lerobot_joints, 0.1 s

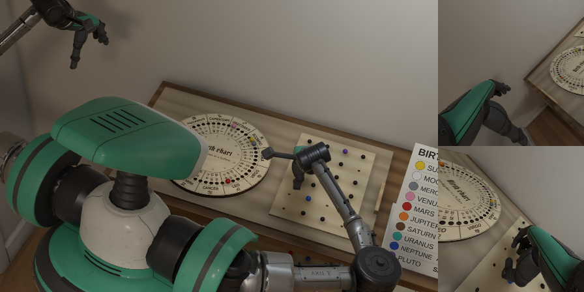R joints 88 57 -81 110 64 -58 33, 557 -150 48, 0 1 -100, 91 42 0, 13, tips 18 27 107, 17 67 108, 6 44 74, -9 40 66, -22 39 60. L joints 100 93 -53 116 91 -88 23, 431 397 286, 0 1 -100, -100 0 0, 96, tips 15 12 123, 21 -106 124, 4 -106 125, -13 -107 122, -28 -104 102. Torso joints 189. Base. Camera -614 -561 1414, 61 33 -72, 53 -85 5
{"right_j1.pos": 87.7, "right_j2.pos": 57.1, "right_j3.pos": -80.8, "right_j4.pos": 109.9, "right_j5.pos": 64.0, "right_j6.pos": -57.9, "right_j7.pos": 32.6, "right_grip.pos": 13, "right_thumb_x.pos": 17.6, "right_thumb_y.pos": 27.2, "right_thumb_z.pos": 106.6, "right_index_x.pos": 17.4, "right_index_y.pos": 66.7, "right_index_z.pos": 108.1, "right_middle_x.pos": 6.4, "right_middle_y.pos": 43.6, "right_middle_z.pos": 74.3, "right_ring_x.pos": -9.5, "right_ring_y.pos": 40.4, "right_ring_z.pos": 66.0, "right_little_x.pos": -21.6, "right_little_y.pos": 38.9, "right_little_z.pos": 59.8, "left_j1.pos": 100.4, "left_j2.pos": 93.4, "left_j3.pos": -53.1, "left_j4.pos": 116.1, "left_j5.pos": 91.3, "left_j6.pos": -88.5, "left_j7.pos": 23.1, "left_grip.pos": 100, "left_thumb_x.pos": 15.1, "left_thumb_y.pos": 12.0, "left_thumb_z.pos": 123.1, "left_index_x.pos": 21.1, "left_index_y.pos": -105.7, "left_index_z.pos": 124.2, "left_middle_x.pos": 4.0, "left_middle_y.pos": -106.2, "left_middle_z.pos": 125.3, "left_ring_x.pos": -12.5, "left_ring_y.pos": -106.9, "left_ring_z.pos": 121.6, "left_little_x.pos": -28.1, "left_little_y.pos": -104.4, "left_little_z.pos": 102.2, "t1.pos": 189.4, "forward.pos": 0.0, "left.pos": 0.0, "turn_left.pos": 0.0}

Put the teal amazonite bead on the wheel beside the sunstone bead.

{"right_j1.pos": 86.7, "right_j2.pos": 60.4, "right_j3.pos": -79.3, "right_j4.pos": 103.6, "right_j5.pos": 70.5, "right_j6.pos": -54.1, "right_j7.pos": 20.7, "right_grip.pos": 13, "right_thumb_x.pos": 17.6, "right_thumb_y.pos": 27.6, "right_thumb_z.pos": 106.6, "right_index_x.pos": 17.3, "right_index_y.pos": 66.7, "right_index_z.pos": 108.0, "right_middle_x.pos": 6.3, "right_middle_y.pos": 43.6, "right_middle_z.pos": 74.4, "right_ring_x.pos": -9.5, "right_ring_y.pos": 40.5, "right_ring_z.pos": 66.0, "right_little_x.pos": -21.2, "right_little_y.pos": 38.7, "right_little_z.pos": 59.3, "left_j1.pos": 100.4, "left_j2.pos": 93.3, "left_j3.pos": -53.1, "left_j4.pos": 116.0, "left_j5.pos": 91.3, "left_j6.pos": -88.5, "left_j7.pos": 23.1, "left_grip.pos": 100, "left_thumb_x.pos": 15.1, "left_thumb_y.pos": 12.0, "left_thumb_z.pos": 123.1, "left_index_x.pos": 21.1, "left_index_y.pos": -105.7, "left_index_z.pos": 124.2, "left_middle_x.pos": 4.0, "left_middle_y.pos": -106.2, "left_middle_z.pos": 125.3, "left_ring_x.pos": -12.5, "left_ring_y.pos": -106.9, "left_ring_z.pos": 121.6, "left_little_x.pos": -28.1, "left_little_y.pos": -104.4, "left_little_z.pos": 102.2, "t1.pos": 189.5, "forward.pos": 0.1, "left.pos": -0.2, "turn_left.pos": 0.0}
